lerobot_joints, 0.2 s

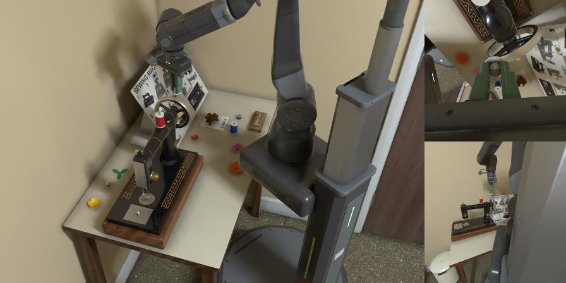R joints -45 18 100 -1 63 128, 377 218 360, 0 -2 -100, 99 13 0, 14. Torso joints 531. Base. Camera -649 907 1231, 58 -47 -67, -63 -77 0
{"j1.pos": -45.0, "j2.pos": 18.1, "j3.pos": 100.0, "j4.pos": -1.3, "j5.pos": 62.7, "j6.pos": 128.0, "grip.pos": 13, "t1.pos": 531.2, "forward.pos": 0.0, "left.pos": 0.0, "turn_left.pos": 0.0}

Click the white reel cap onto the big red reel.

{"j1.pos": -51.3, "j2.pos": 19.9, "j3.pos": 95.7, "j4.pos": -0.1, "j5.pos": 64.8, "j6.pos": 127.0, "grip.pos": 0, "t1.pos": 531.2, "forward.pos": 0.0, "left.pos": 0.0, "turn_left.pos": 0.0}
